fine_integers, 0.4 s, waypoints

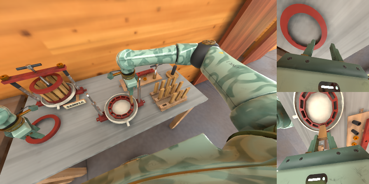R 476 -90 964, 1 0 -100, 100 10 1, 29. L 436 441 862, -1 1 -100, -81 -58 0, 50. Base. Camera 131 -24 1389, 59 -20 -78, -32 -95 0
47620,-8956,96421,21050,23190,54,2904,43629,44107,86157,-27908,14374,165,5000,0,0,0

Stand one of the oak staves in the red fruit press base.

47611,-8984,94391,21076,23217,172,17,43617,44098,86165,-27906,14373,165,5000,0,3,-1
